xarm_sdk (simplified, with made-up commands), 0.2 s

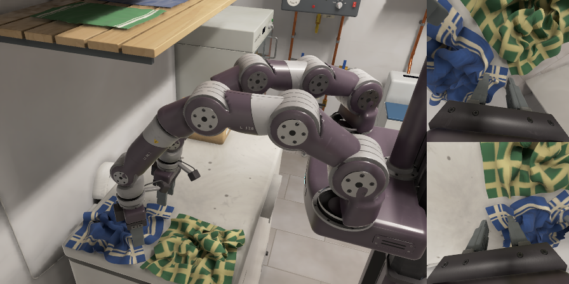R 547 77 79, 13 0 -99, -2 100 0, 42. L 550 246 78, -1 0 -100, -65 76 0, 38. Base. Camera 148 806 812, 27 -79 -54, -94 -34 2
right.set_servo_cartesian([546.7, 77.4, 79.5, -179.9, 7.4, -178.6])
right.set_gripper_position(384)
left.set_servo_cartesian([550.1, 245.8, 77.7, 179.7, -0.1, -139.2])
left.set_gripper_position(342)
base.move(0.0, 0.0, 0.0)

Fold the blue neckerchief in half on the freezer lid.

right.set_servo_cartesian([549.0, 78.5, 61.1, -180.0, 6.9, -175.4])
left.set_servo_cartesian([552.9, 249.1, 59.3, 179.8, -0.2, -136.3])
left.set_gripper_position(312)
base.move(0.0, -0.2, 0.0)
